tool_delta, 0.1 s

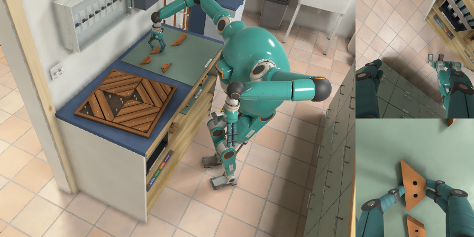R -71 1182 1813, 2 100 0, 91 -2 -42, 38, tips 0 -27 145, 12 28 146, -12 28 146. L 270 985 898, 0 100 1, -25 -1 97, 126, tips 0 75 145, 12 -74 147, -12 -74 147. Base. Camera 1209, 4 71 70, 100 -6 0

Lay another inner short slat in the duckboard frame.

R498500483500500500485t500518495i500485496m500485496 B500500500
